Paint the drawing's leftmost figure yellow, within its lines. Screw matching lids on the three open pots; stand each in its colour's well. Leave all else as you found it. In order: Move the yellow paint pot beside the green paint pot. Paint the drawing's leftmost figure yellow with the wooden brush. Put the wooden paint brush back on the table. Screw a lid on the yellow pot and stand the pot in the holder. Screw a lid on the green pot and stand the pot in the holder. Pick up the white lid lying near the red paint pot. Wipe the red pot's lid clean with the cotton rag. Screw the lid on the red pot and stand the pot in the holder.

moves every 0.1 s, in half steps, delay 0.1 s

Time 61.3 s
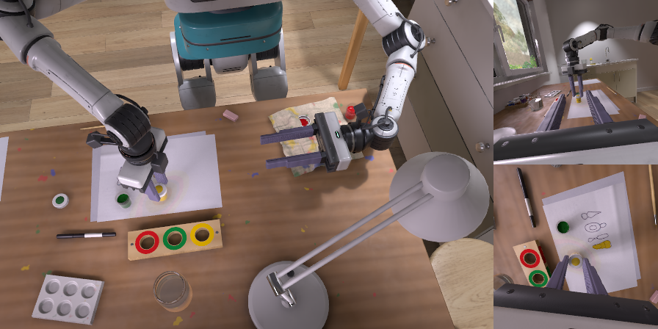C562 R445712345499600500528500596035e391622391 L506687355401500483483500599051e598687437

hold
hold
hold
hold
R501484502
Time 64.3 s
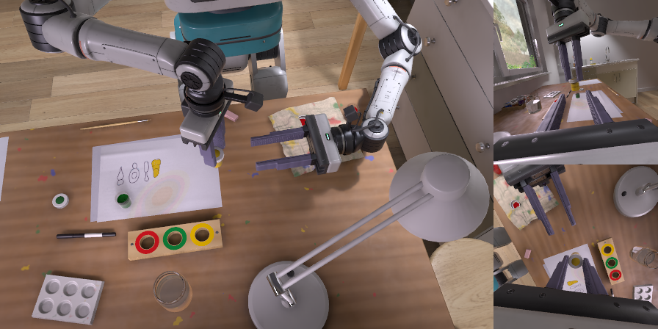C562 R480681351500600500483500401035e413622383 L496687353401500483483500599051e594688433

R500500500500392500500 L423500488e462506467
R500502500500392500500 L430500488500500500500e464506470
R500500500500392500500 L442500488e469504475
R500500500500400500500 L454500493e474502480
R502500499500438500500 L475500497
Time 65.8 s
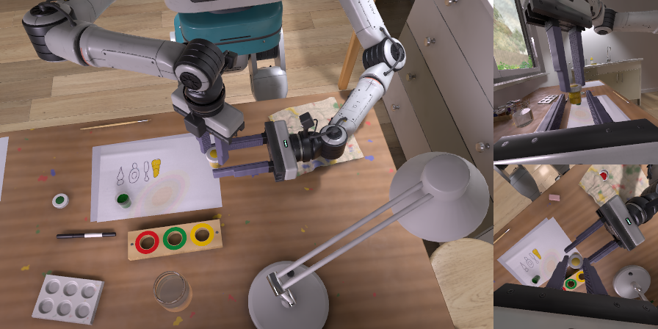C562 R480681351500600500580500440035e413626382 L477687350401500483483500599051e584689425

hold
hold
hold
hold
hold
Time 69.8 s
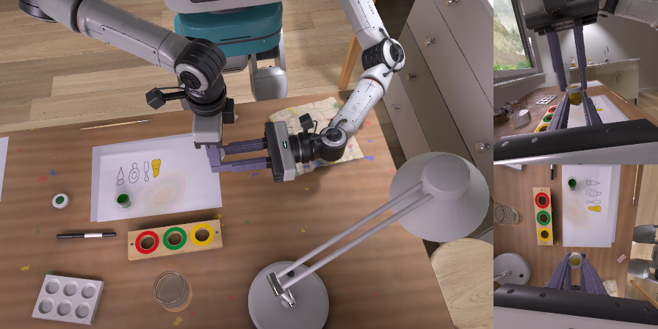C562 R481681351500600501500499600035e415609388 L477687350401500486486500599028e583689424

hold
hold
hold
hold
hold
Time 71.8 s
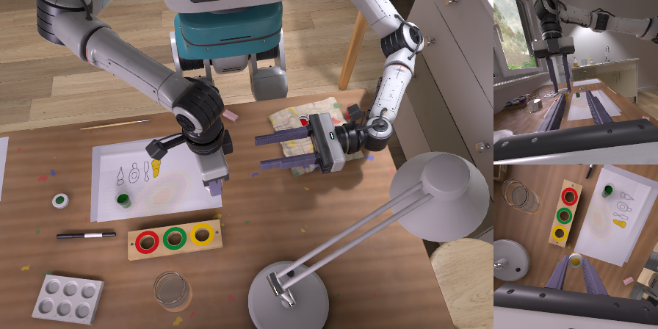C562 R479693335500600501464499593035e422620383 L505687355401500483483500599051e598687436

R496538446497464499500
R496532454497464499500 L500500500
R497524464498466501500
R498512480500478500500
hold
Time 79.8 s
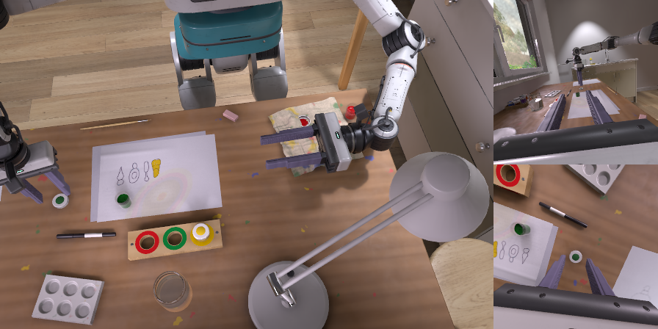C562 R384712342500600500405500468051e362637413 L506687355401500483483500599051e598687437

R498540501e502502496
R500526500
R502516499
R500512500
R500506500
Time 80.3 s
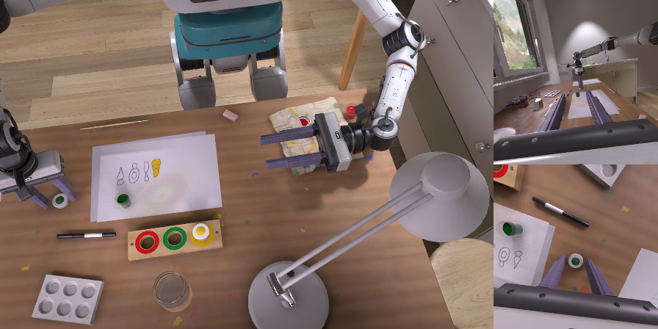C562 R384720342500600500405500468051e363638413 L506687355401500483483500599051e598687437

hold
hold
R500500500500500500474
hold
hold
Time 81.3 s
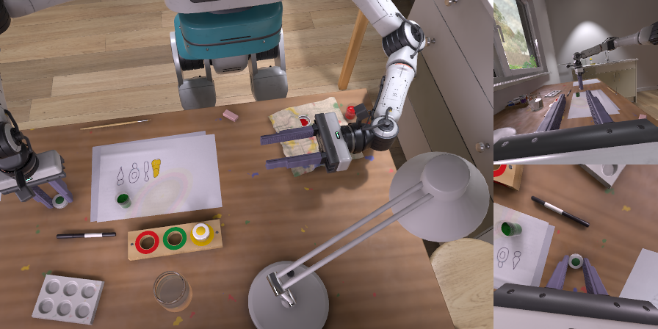C562 R384720342500600500405500468035e363638413 L506687355401500483483500599051e598687437

R508470502
R521446504500498500500
R545452506495486496500
R568472508492474491500
R578482509489468490500
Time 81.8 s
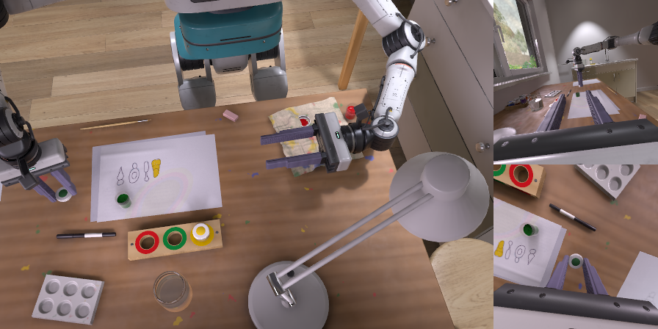C562 R393711343503600497409502458035e362636414 L506687355401500483483500599051e598687437

R580484508489466490500
R578484509488466491500
R571486509488466491500
R561488508486466492500
R550492505486468492500e497494507
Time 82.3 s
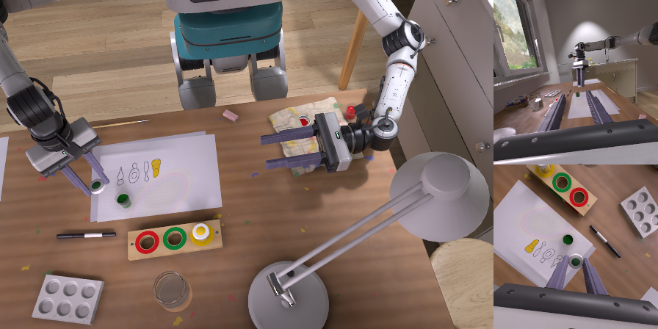C562 R413707346513598487427501431035e361637416 L506687355401500483483500599051e598687437

R528496504492480495500e495498508
R508498502498494497500e498500504
hold
hold
R523510479
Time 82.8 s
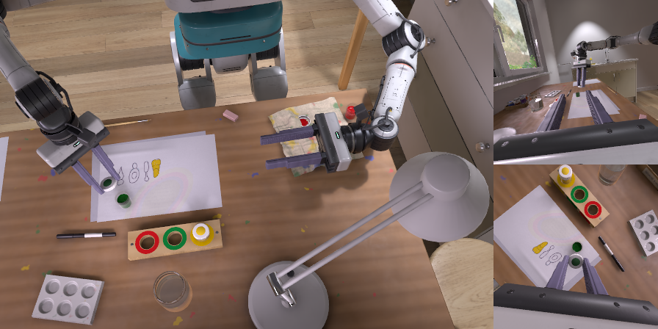C562 R417706346517597485434500425035e360636417 L506687355401500483483500599051e598687437

R541518464
R534520471 L500500500501500502500
R512514488 L500500500
R504508495500500500500
R505504497503500505500
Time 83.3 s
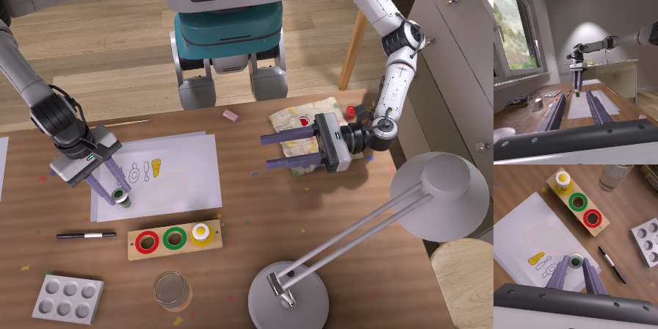C562 R423710341517598486434500425035e366635409 L506687355401500483483500599051e598687437

R505502497509500511500
R501502497515500517500
R500506500520500521500
R501508502517500520500
R498504501510500513500
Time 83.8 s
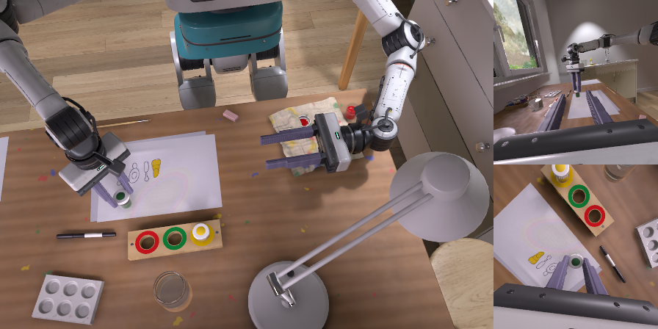C562 R424711340502600499434500425035e376632399 L506687355401500483483500599051e598687437

hold
hold
hold
hold
hold
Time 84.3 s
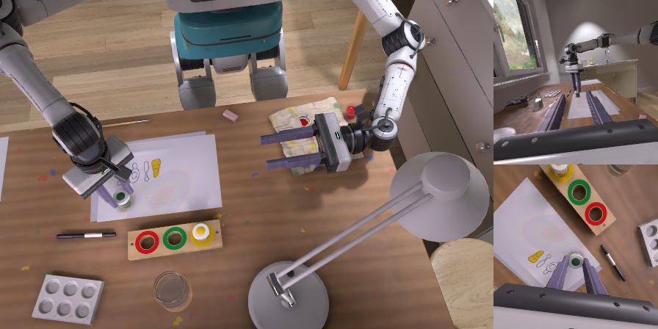C562 R423711340500600500434500425035e377632398 L506687355401500483483500599051e598687437

hold
hold
hold
hold
hold
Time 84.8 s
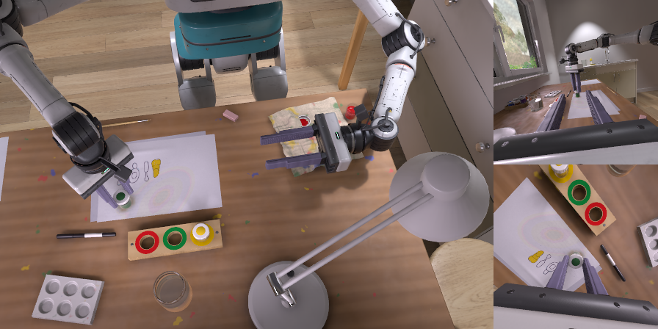C562 R423711340500600500434500425035e377632398 L506687355401500483483500599051e598687437

R500508500
R500512500500508500500
R500510500500546500500
R500510500500586500500e503496498
R498510501500604500500e503490501
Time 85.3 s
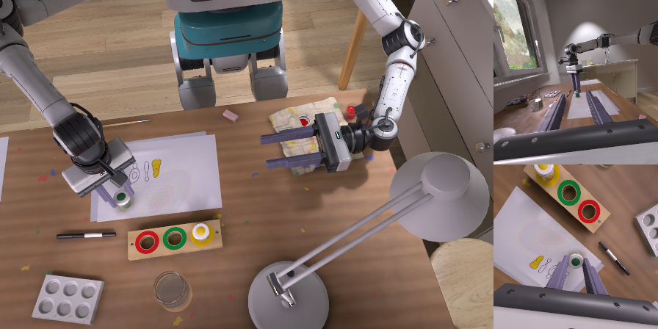C562 R424712340500600500413500451035e377632398 L506687355401500483483500599051e598687437

R498512501500608500500
R498512501502608499500
R498512501502610499500
R498512501501610502500
R499512503501608502500e505494497
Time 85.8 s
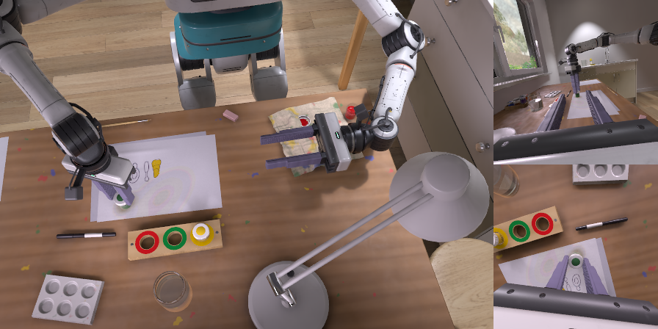C562 R424712340500600500413500549035e377630398 L506687355401500483483500599051e598687437

R499512503500608500500e503488501
R497512502502610499500
R497512502502610499500
R499512503501610502500
R499512503501610502500
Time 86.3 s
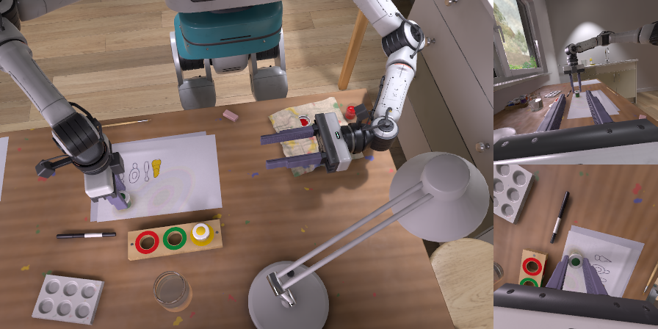C562 R423712340500600499496501600035e378628398 L506687355401500483483500599051e598687437

R499512503502602499500
R499512503502564499500
hold
hold
hold
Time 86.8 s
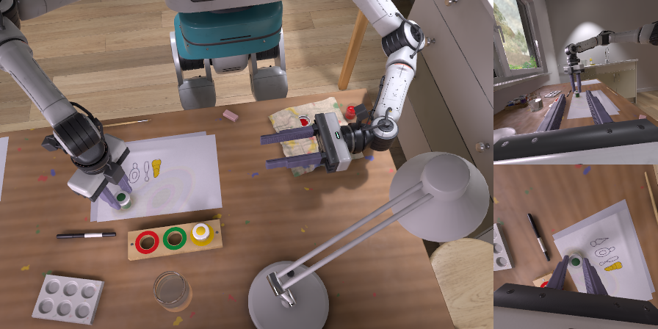C562 R424712340500600500543500590035e378628398 L506687355401500483483500599051e598687437

hold
hold
hold
hold
hold
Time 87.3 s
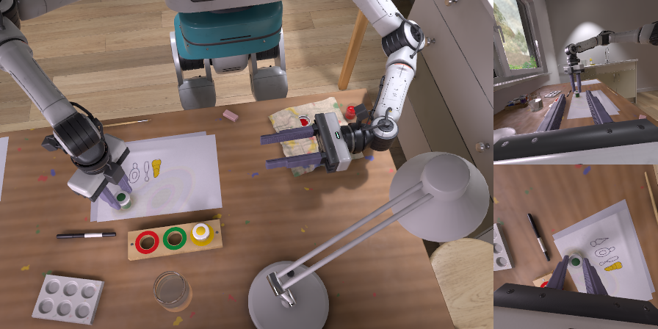C562 R424712340500600500543500590035e378628398 L506687355401500483483500599051e598687437

hold
hold
hold
hold
hold
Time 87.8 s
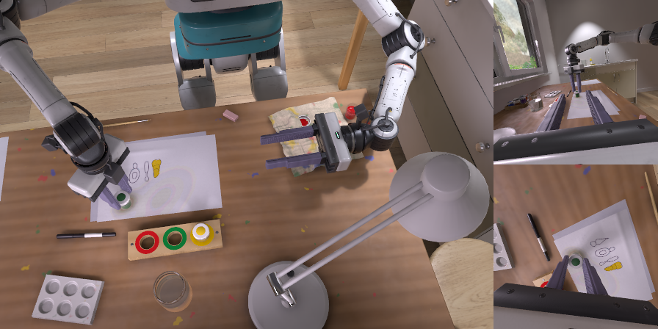C562 R424712340500600500543500590035e378628398 L506687355401500483483500599051e598687437

hold
hold
hold
hold
hold
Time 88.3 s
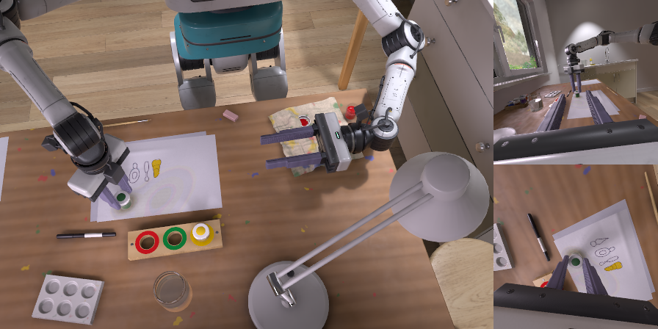C562 R424712340500600500543500590035e378628398 L506687355401500483483500599051e598687437

R500482504e502486503
R508454505502498499500
R538440505500484500500
R567442511500470500500
R585450514500464500500
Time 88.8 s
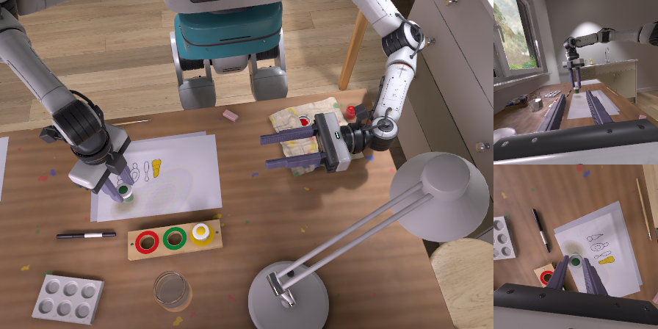C562 R431701342500600500532500595035e381622397 L506687355401500483483500599051e598687437

R594458516500464500500
R595462518500464500500
R595462518500464500500
R594464516500464500500e562472479
R595464515502464499500e565476480
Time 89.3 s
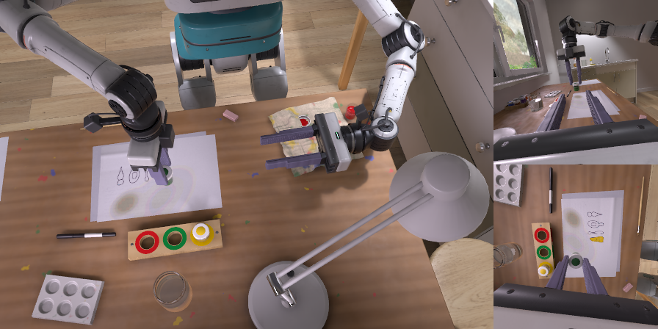C562 R457690347499600500498500600035e397616391 L506687355401500483483500599051e598687437

R595462515501462497500
R591466516500462500500
R575470513500464500500
R558476512499460498500
R531488505499434498500
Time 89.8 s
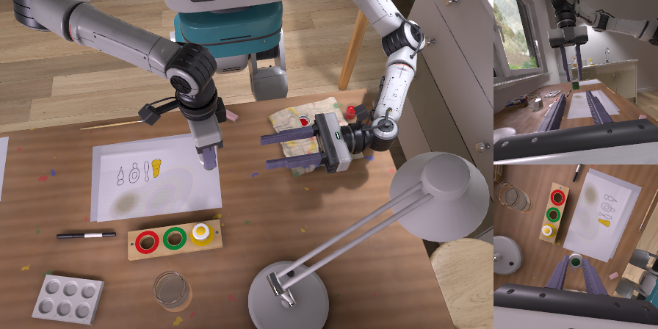C562 R479681351500600500462500592035e413612387 L506687355401500483483500599051e598687437

R509498499500408500500
R502502499502396499500
R500500500500392500500
R498500501500392500500
R499500498500392500500
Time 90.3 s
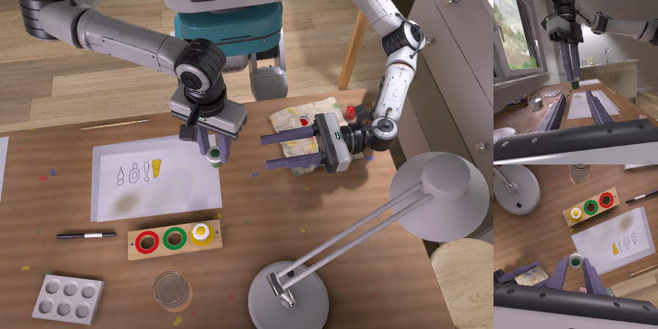C562 R480681351500600500402500522035e413617385 L506687355401500483483500599051e598687437

R499500498500392500500e498510497
R500500500500392500500
R501500502500392500500
R500502500500392500500 L496500500
R500500500500392500500 L475500497
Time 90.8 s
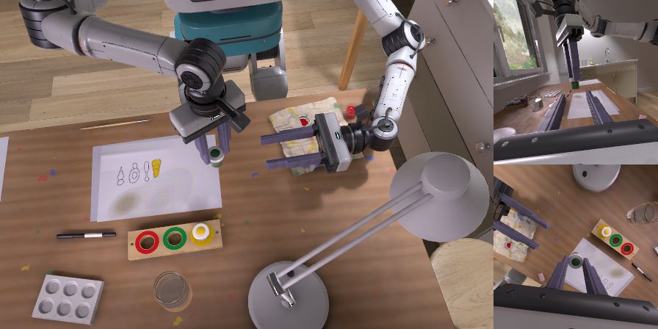C562 R480681351500600500431500428035e413621383 L505687355401500483483500599051e598687437

R500500500500392500500 L451500492
R500500500500392500500 L432500487
R500502500500392500500e499506498 L422500486e468504466
R500500500500392500500 L423500488
R500498500500392500500 L430500488
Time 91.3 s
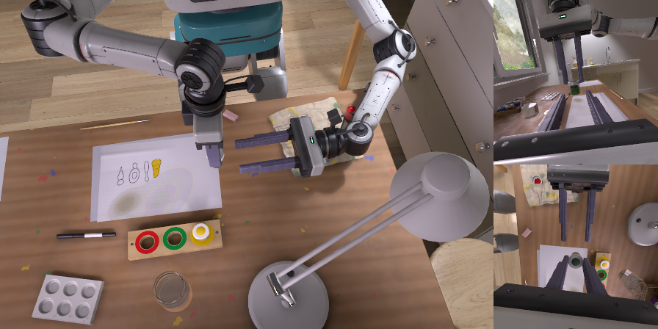C562 R480681351500600500526500403035e413624382 L487687352401500484484500599051e590689429

R500500500500392500500 L440498489
R500500500501400502500 L454500493
R500500500501438502500 L475500497
R501500502500478500500
L500500500
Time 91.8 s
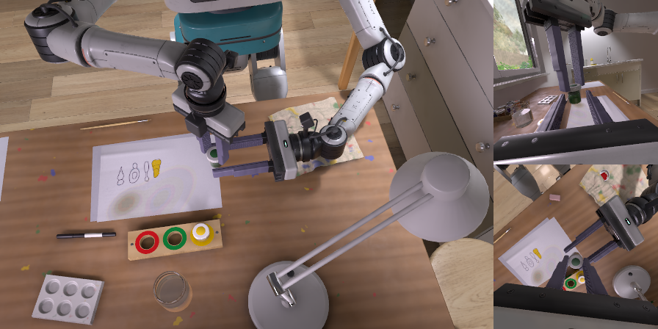C562 R480681351500600500581500442035e413626382 L477687350401500483483500599051e584690425

hold
L500500500500500500466
hold
hold
hold
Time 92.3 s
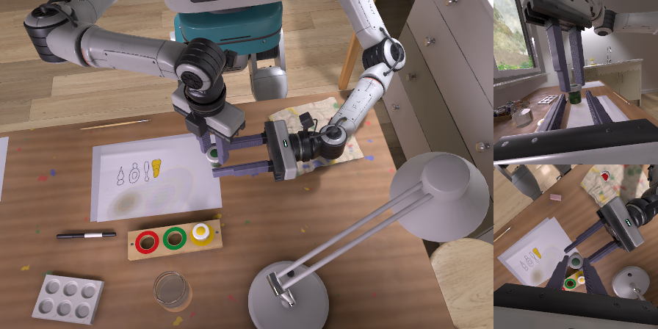C562 R480681351500600500581500442035e413626382 L477687350401500483483500599029e584690425

hold
hold
hold
hold
R499500498500546500500
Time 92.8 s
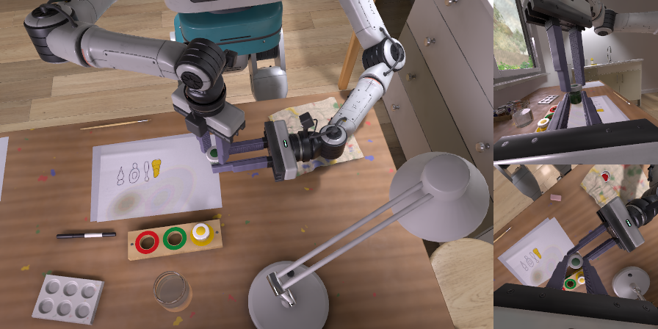C562 R480681351500600500581500442035e413626382 L477687350401500483483500599028e584690425

R501500497500590500500
R501500497498606501500e500484504
R501500497498608501500
R499500498497610499500
R499500498497610499500
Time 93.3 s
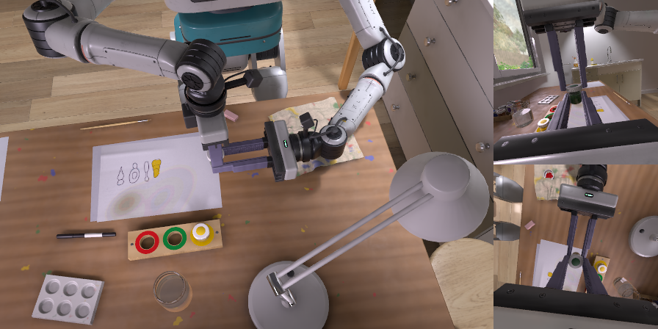C562 R480681351500600500500500400035e413623383 L477687350401500483483499599028e584690425

R499500498500610500500
R501500497500608500500
R501500497498608501500e501482506
R501500497498608501500
R499500498497608499500
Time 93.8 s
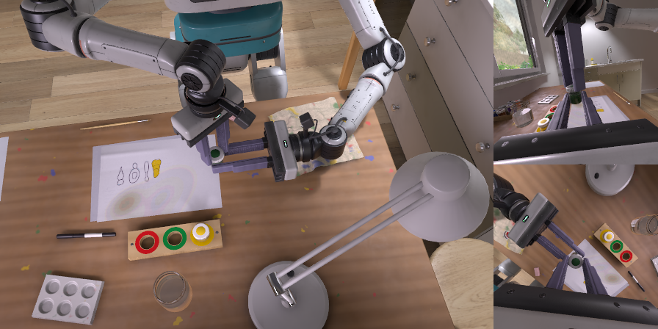C562 R480681351500600501415500448035e413620384 L477687350401500483483499599028e584690425

R499500498497610499500
R499498498500610500500
R501500497500608500500
R501500497498608501500e502478508
R499500498498608501500
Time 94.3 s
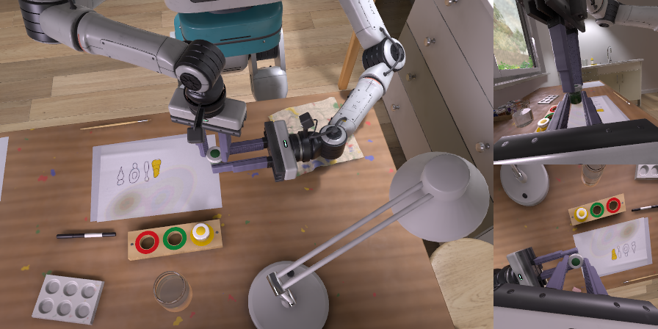C562 R480681351500600501411500546035e414616385 L477687350401500483483499599028e584689425

R499500498498608501500
R499500498498602501500
R499500498498564501500
hold
hold
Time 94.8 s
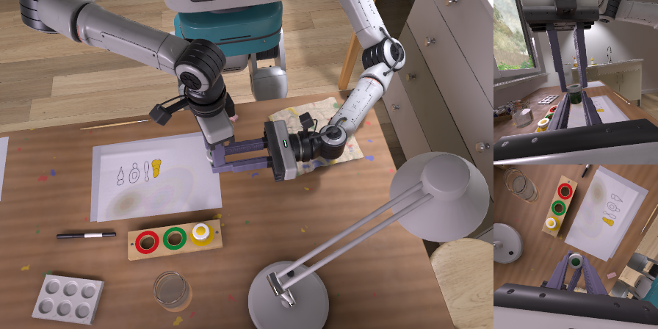C562 R480681351500600500461499592035e414613386 L477687350401500483483500599028e584689425

R499500498500500500500
hold
R499500498498504501500
R499500498498532501500
R499500498500562500500
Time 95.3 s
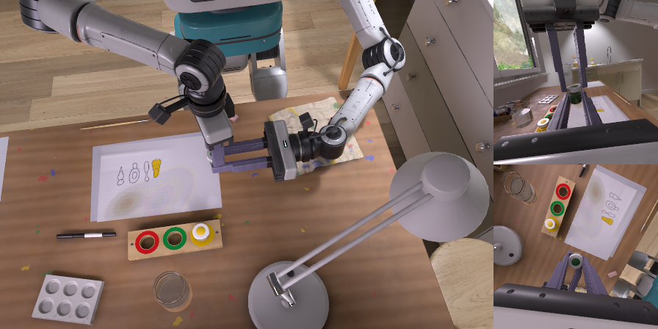C562 R480681351500600501471499596035e414613386 L477687350401500483483500599028e584689425

R499500498500574500500
R499498498498572501500e503482510
R501498497498546501500
hold
hold
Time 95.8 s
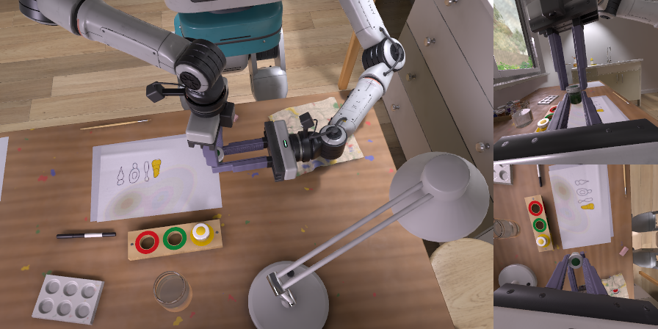C562 R480681351500600501519499598035e415610388 L477687350401500483483499599028e584690425

R499500498
R499500498497500499510
hold
R499498498500500500500
hold
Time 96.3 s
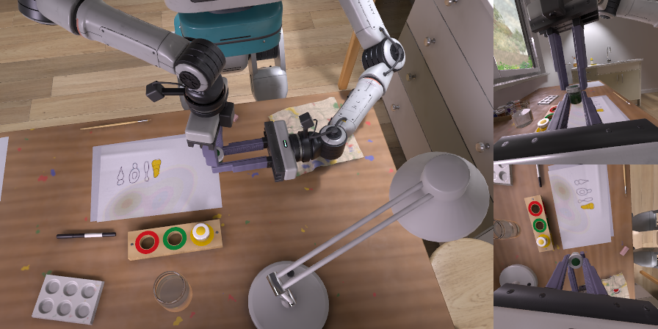C562 R480681351500600501519499598035e415610388 L477687350401500484484500599028e584690425

hold
R500500500
hold
hold
R500500500500454500500
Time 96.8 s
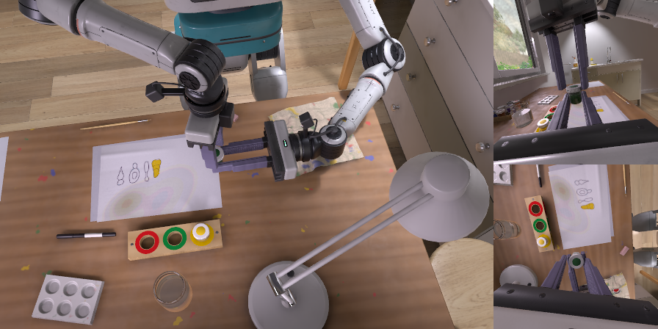C562 R480681351500600500519500598045e415610388 L477687350401500483483500599028e584690425

R500500500500410500500
R500502500500394500500
R500500500500392500500
R500500500500392500500
R500500500500392500500
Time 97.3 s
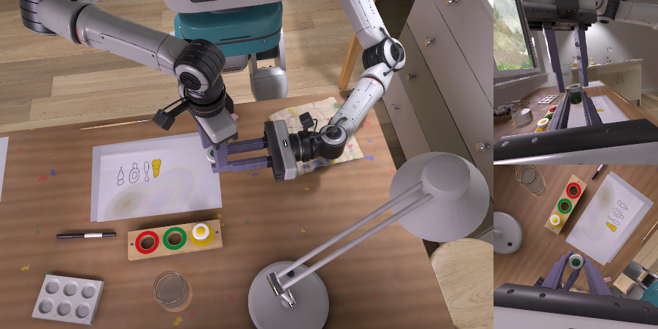C562 R480681351500600500431500572045e414615385 L477687350401500483483500599028e584690425

R500502500500392500500e498510497
R502500499500392500500
R500500500500392500500
R500500500500392500500
R500500500500392500500
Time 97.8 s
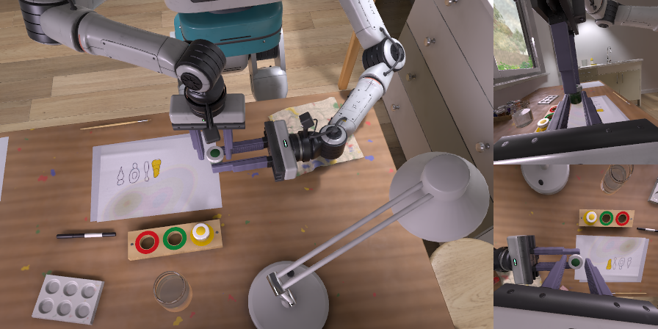C562 R480681351500600500402500479045e413619384 L477687350401500483483500599028e584690425

R500500500500400500500
R500500500500438500500
R500500500500478500500
hold
hold
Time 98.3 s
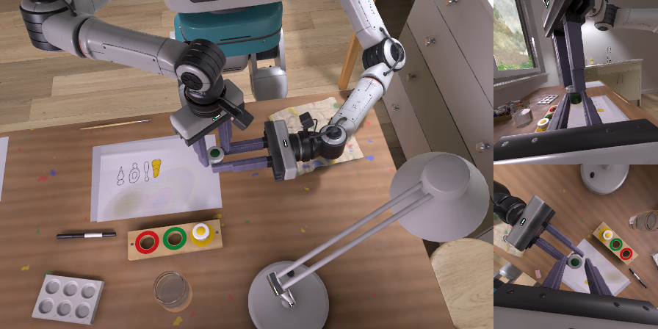C562 R480681351500600500424500435045e413621383 L477687350401500483483500599028e584690425

R500500500500500500480
hold
hold
hold
hold
